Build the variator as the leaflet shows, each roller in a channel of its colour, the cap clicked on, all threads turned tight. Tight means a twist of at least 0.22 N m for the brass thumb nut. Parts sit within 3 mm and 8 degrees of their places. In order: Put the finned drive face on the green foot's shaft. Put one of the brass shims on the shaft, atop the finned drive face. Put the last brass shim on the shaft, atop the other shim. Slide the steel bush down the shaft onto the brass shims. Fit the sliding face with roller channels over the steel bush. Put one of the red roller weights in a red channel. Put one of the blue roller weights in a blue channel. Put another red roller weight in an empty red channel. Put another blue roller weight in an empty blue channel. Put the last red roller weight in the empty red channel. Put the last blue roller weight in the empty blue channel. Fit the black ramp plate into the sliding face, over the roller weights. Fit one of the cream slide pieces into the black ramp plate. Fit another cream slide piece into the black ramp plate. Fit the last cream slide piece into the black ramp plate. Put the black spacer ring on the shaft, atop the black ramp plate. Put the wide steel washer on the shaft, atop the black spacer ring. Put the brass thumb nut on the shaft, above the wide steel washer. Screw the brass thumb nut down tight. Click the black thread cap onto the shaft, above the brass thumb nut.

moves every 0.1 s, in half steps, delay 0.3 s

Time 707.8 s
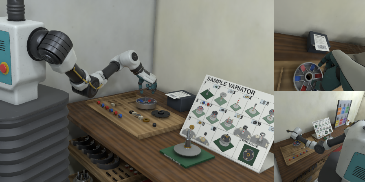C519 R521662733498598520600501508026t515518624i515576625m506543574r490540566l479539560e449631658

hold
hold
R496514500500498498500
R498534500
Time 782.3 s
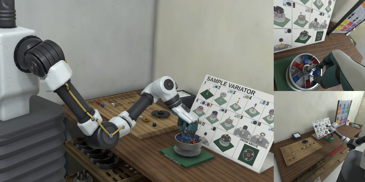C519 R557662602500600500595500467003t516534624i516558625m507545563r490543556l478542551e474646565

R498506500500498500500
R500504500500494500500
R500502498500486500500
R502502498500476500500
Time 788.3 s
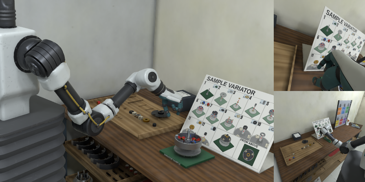C519 R547657650513598514598485516014t515526625i515567626m506544574r490540566l478539559e460646592

B500500548
B500500559
B500500566
B500500572
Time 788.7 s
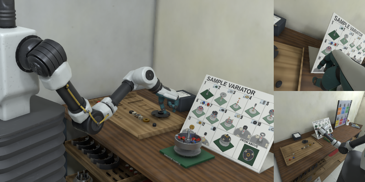C519 R542657660512598514596485523014t515526625i515567626m506544574r490540566l478539559e459645597

B500500576
B500500578
B500500576
B500500573
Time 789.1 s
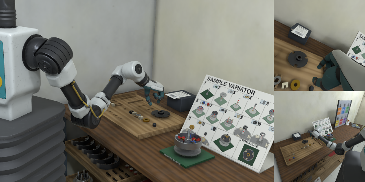C519 R525657687509598516590485541014t515526625i515567626m506544574r490540566l478539559e455645610

B500500567
B500500559
B500500549
B500500538
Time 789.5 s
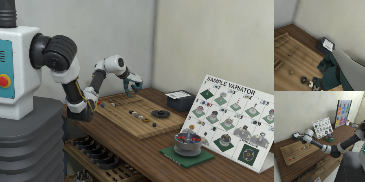C519 R498657714505598518579485560014t515526625i515567626m506544574r490540566l478539559e448645623

B500500526
B500500512
hold
hold
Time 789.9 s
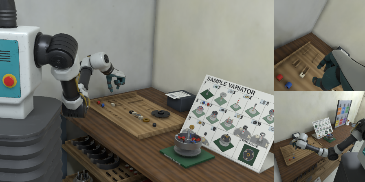C519 R477657729503598518569485571014t515526625i515567626m506544574r490540566l478539559e441645631

R482500507502506500500 B500500500
R465506516504512500500
R440514528506522498500
R430520533508526499500
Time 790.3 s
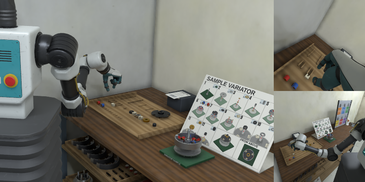C519 R474657731502598519567485573014t515526625i515567626m506544574r490540566l478539559e440645632

R432526532508524499500
R446530524506520498500
R469540514504512498500
R486542505
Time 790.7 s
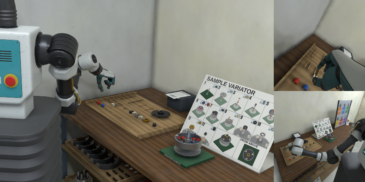C519 R464660736505598522576482563014t515526625i515567626m506544574r490540566l478539559e430643635

R496530498
hold
hold
hold
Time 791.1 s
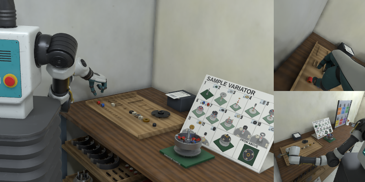C519 R457668739508597524581480555014t515526625i515567626m506544574r490540566l478539559e425642636

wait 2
R498514500
R500534502
R500546500
R500542500t500506500i500493500
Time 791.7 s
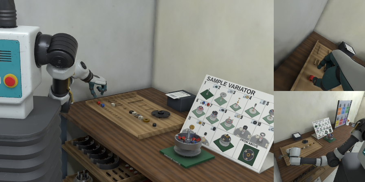C519 R457670739508597524581480555014t515526625i515567626m506544574r490540566l478539559e425642635

R498528498
R498514498t500506500i501493500
Rt500506500i501493500
Rt500505500i501493500
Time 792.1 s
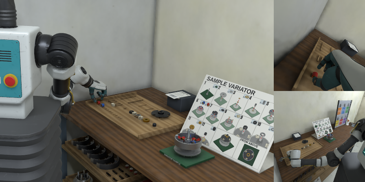C519 R458679740508597524581480555010t515529625i515564626m506544574r490540566l478539559e426643634

Rt500503499i500496499
Rt500507497i501492496m500500499r500500499l501500499
Rt501511496i502488495m500500497r500500497l501500497
Rt501512496i502488495
